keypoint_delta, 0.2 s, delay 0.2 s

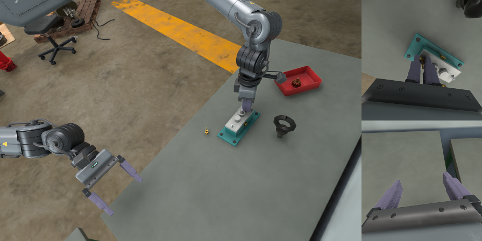R -254 502 157, 59 62 -52, -58 -12 -80, 94. L 126 582 467, 0 100 0, -36 0 -93, 13. Base. Camera 1456, -16 79 59, 98 20 0

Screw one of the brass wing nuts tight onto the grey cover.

R500500500 L499498500495500485509500512 B500500500
